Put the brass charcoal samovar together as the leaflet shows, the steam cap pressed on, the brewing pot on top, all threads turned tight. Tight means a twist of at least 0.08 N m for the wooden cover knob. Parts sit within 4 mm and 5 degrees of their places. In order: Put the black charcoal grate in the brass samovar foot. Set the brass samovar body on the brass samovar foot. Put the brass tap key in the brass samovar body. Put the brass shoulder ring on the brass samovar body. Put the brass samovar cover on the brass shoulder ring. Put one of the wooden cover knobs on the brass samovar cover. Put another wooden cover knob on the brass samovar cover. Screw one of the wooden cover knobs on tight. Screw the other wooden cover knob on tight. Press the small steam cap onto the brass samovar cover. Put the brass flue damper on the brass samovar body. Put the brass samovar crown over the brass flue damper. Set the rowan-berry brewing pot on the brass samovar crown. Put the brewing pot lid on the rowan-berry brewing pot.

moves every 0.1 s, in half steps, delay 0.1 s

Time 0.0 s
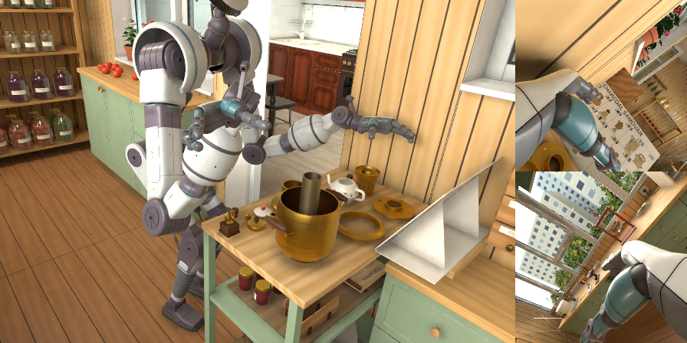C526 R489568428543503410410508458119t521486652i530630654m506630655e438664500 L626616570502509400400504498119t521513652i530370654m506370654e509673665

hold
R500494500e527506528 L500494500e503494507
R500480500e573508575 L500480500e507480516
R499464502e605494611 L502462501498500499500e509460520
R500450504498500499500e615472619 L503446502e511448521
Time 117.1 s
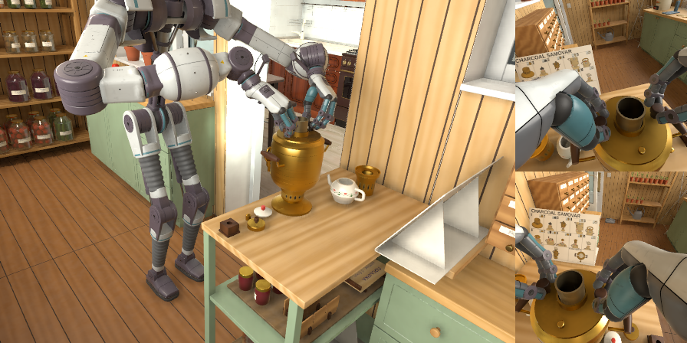C526 R527603539539590521545502410015t521540652i534575654m509576654e393568500 L551604559465591476440498580015t523460652i533426654m509423654e558578706

R500504507498560503500t502518495e585530526 L505500496499564502500t501479493i499510497
R501502505498556503500m500492497 L505498496499558502500t500480494i499509497m499510496
R502502504498546503500t502517495i498491497 L503498495499548502500t500481494
R501502503499528502500t502516495i498492497m499493497 L502498497499528502500t500482494i498508497
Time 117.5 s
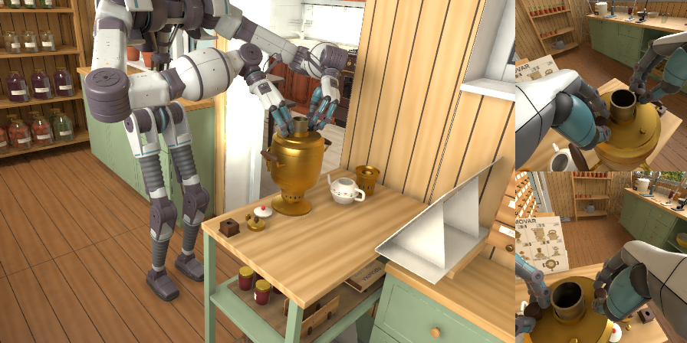C526 R527604539544590503505501400016t521539653i534574654m509576654e408575506 L552604559457590491479499598015t522460653i534426654m508423654e560576699

Rt502515496 Lm500509497
R500502500499502502500m500494498 Lt500485495i499506498m500508497
Rt502516495 Lt500488496i499505498m501507498
Rt502517495m500493497
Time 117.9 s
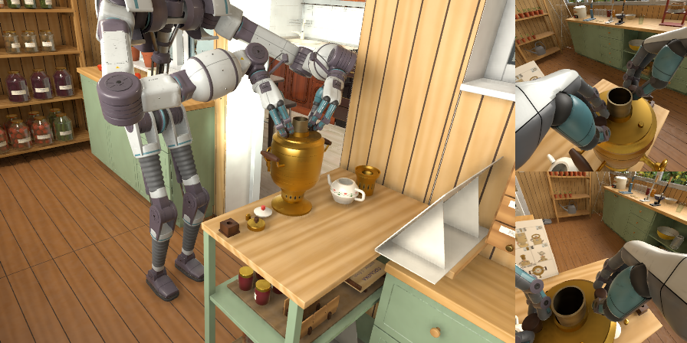C526 R527603539543590499497501400016t521539653i533575654m509576654e411575507 L552603559456590495487499599016t522460653i534426654m508423654e560576698

R500502500 Lt500486496
Lt500485495i499506498
Rt502518494i499491497 L502498501t500484495m499508497
Rm499492497
Ri499490497
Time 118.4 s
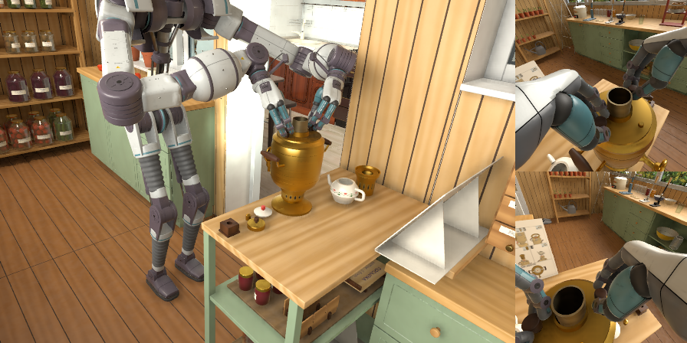C526 R527604539543590499497501400015t522539653i534575654m508576654e411575507 L552603559456590495487499599016t522460652i534426654m508423654e560576698

Rt501519494i498490497 Lt500482494i498508497m500510496
Lt501479493i498509497m500511496
R500500500500502500500t501510498i499495499m500496499 L502498501500502500500t500489497i499505499m500506498
R500500500500504500500t501500500i501500500m501500500 L502498501500506500500t500501500i501500500m499500500
R500500500500506500500t500499500i500501500m500501500 L500498500502506501500i500499500m500499500
R500500500500506500500 L500498500502506501500t500501500m500499500
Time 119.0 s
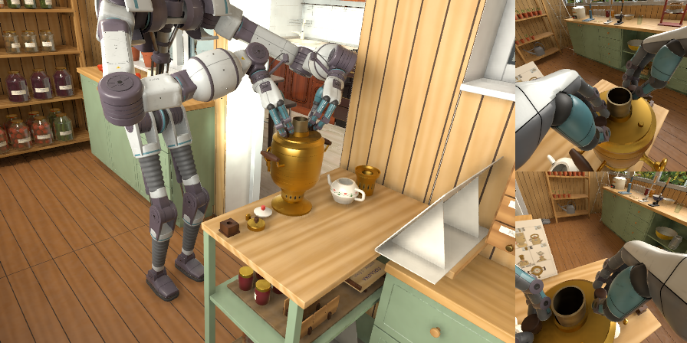C526 R527603539543590498495501400018t522538653i535575655m509576654e412576507 L552603559456590496489500599018t522462653i535425654m508422654e560576697

R500500500500494500500t500500499i499501500m500501500e491490492 L500498500500492500500i499499500m500499500
R499500497500470500500t500500499i500501500m500501500e461478479 L499498502500470500500t500501500i500499500m500499500
R499498495500450500500t500497500i500504500m500504500 L497500505500448500500t500503500i500497500m500497500
R497498493500438500500t500497500i500504499 L495502509500434500500
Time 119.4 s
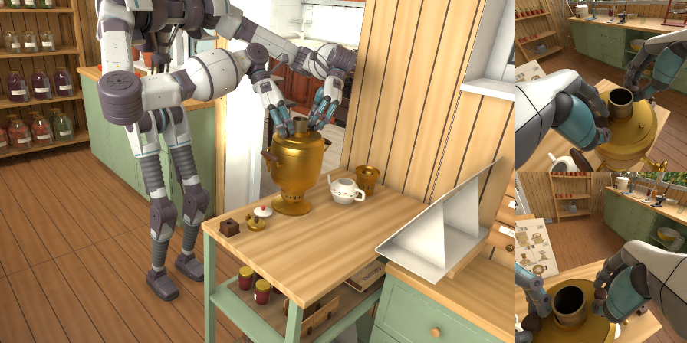C526 R528604539542591503507500400021t522536652i534577655m509578654e405573504 L552603559457590491477499597021t522463653i534423654m508421654e560576702

R499498495501430498500t500497500i500502499e407462469 L493502507500428500500t500501500
R500500493501426498500t500499500i500502500 L492500505499426497500i500497500
R504500490503426499500m500501500 L493502503499424497500
R502500492504426498500e437460480 L493504503501422498500
